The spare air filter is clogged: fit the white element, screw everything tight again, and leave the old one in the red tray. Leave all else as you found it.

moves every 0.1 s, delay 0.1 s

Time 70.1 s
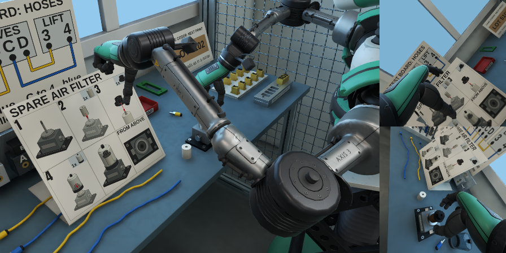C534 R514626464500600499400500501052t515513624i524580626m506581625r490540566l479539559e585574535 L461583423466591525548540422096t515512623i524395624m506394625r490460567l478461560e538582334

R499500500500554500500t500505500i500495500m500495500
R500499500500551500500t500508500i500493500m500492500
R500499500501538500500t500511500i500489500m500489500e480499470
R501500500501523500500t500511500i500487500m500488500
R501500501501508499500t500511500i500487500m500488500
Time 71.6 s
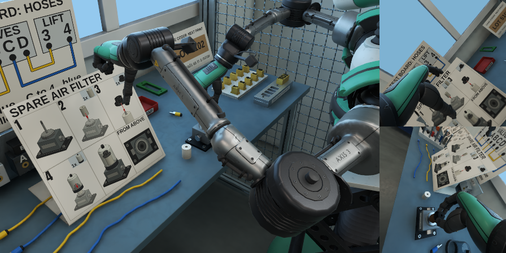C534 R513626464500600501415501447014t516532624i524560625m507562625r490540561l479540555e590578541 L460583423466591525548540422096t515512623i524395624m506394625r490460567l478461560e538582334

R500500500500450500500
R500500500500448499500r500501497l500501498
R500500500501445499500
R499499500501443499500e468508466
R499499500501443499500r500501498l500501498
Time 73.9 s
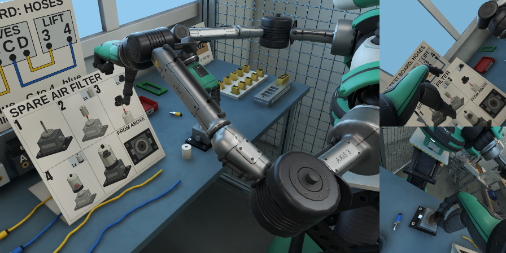C534 R514626464500600500572500431014t516531624i524560625m507562625r490543556l478542551e568584510 L461583423466591525548540422096t515512623i524395624m506394625r490460567l478461560e538582334

R500498499500506500500t501500500i500501500m501500500
R500498499500509500500t500499500m500501500
R500499499500514500500t500499500i500502500m500502500
R500500500500528500500t500499500i500502500m500502500
R500501500499543501500t500498500i500503500m500503500e524505542
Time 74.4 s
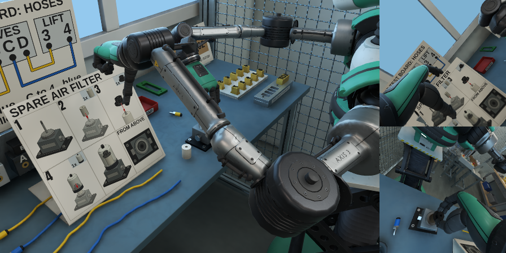C534 R513626464500600500560500420019t516529624i524562625m507564625r490543556l478542551e570585513 L460583423466591525548540422096t515512623i524395624m506394625r490460567l478461560e538582334

R501501501499552501500t499491500i500511500m500508500r500500503l500499501
R502500501499554501500t499484500i499517500m500513500r500498506l501498505
R502500500498554501500t499485500i500515500m500513500r500499504l500498504e533495539
R501499499498554501500t500492500r500498505l501499506
R501499500498552501500t500498500r500499504
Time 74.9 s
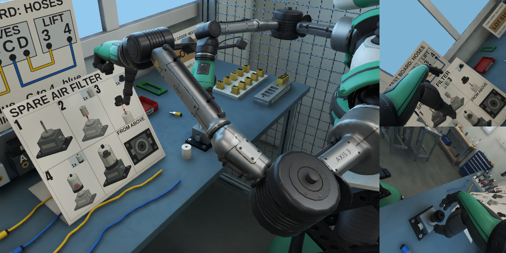C534 R513626464501600501466501406052t515513625i524580625m507579625r490542561l478540555e586584537 L460583423466591525548540422096t515512623i524395624m506394625r490460567l478461560e538582334

R501499500499550501500r500498503l501500504
R501500500499548501500r500500502l500500502e512475508
R501499499499548501500r500500502e502485500
R500499499499550501500
R500500499499552501500
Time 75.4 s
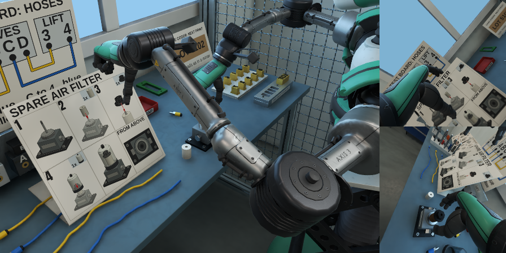C534 R514626464501600500406501465053t515513625i524581625m507580625r490540566l478539559e590576540 L461583423466591525548540422096t515512623i524395624m506394625r490460567l478461560e538582334

R499499500500554501500
R499499500500554501500i500499500m500499500
R499499500500555500500t500505500i500495500m500495500
R499500500500554500500t500506500i500494500e469495460
R500500499500545500500t500510500i500490500m500490500
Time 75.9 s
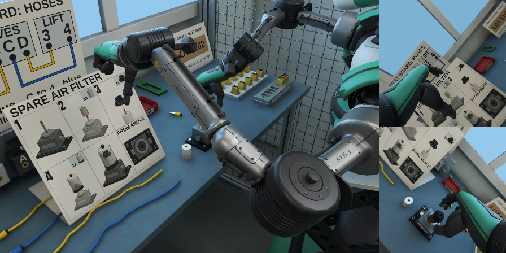C534 R513626464500600499416500554045t515516625i524577626m507576625r490540566l478539559e577573526 L460583423466591525548540422096t515512623i524395624m506394625r490460567l478461560e538582334

R500500500501530500500t500512500i500488500m500488500
R501500500501514499500t500511500i500487500m500488500
R501500500501502499500t500511500m500490500
R501500500500483499500t500504500i499494500
R501500500500462499500m499500500e520499530
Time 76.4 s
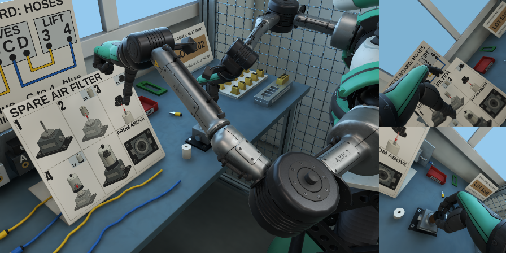C534 R513626464500600500428500569018t515530625i524562626m507563626r490540566l478539559e574574521 L460583423466591525548540422096t515512623i524395624m506394625r490460567l478461560e538583334

R501500500501448499500t500507497i499495498m499495497r500500499
R502500500501443500500t501517494i499492497m499492496r500500497l501500497e531504538
R502500500500442500500t501522492i498489496m500488495
R502499500500442500500r500500497
R501499500500444500500i498489496r500500497l501500498
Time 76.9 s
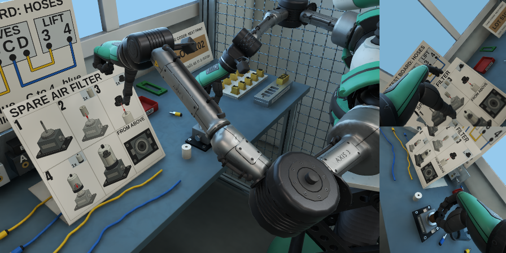C534 R513626464501600501402501481015t516532624i523561625m507562625r490540563l479539556e588576538 L460583423466591525548540422096t515512623i524395624m506394625r490460567l478461560e538583334

R501499500500447500500m499488495l500500498
R501499500500450500500t500520493r500500497l500500498
R500500500500449499500r500500497l500500498
R500500500500448499500
R500499501500446499500r500501497l500501498e476514478
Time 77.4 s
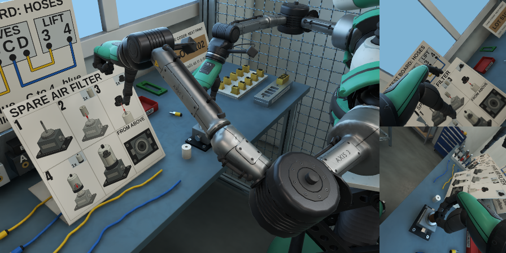C534 R514626464500600501454501411014t516532624i523560625m506562625r490540559l479540553e587585538 L461583423466591525548540422096t515512623i524395624m506394625r490460567l478461560e538583334

R499499500500444499500
R499499500501442499500
R499498500501442499500r500501499l500501499
R499498500501442499500e466491447
R499498499501448499500
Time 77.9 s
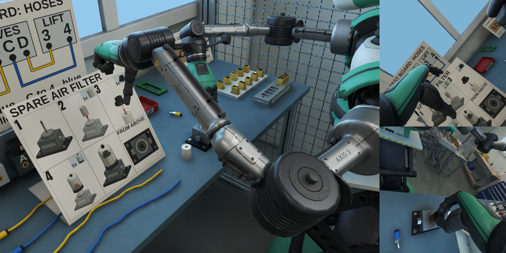C534 R514626464499600499549500413014t517532624i523560625m506562625r490541557l478541551e572587519 L461583423466591525548540422096t515512623i524395624m506394625r490460567l478461560e538583334

R500497499501467499500t498520493r499501499
R500498499501487499500
hold
hold
R500500500500500500500
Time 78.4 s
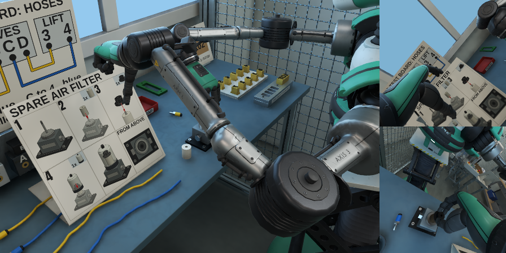C534 R514626464500600499572499431014t516531624i523560625m506561625r490542556l478541551e568585510 L461583424466591525548540422096t515512623i524395624m506394625r490460567l478461560e538583334

hold
R500499499
R500499499
hold
R500499499501502500500t498512497i499495499m500494498
R500498499501505500500t500501500i500499500m500499500
R499498498501508500500t500499500i500501500m500501500
R499499499501510500500t500499500i500502500m500501500
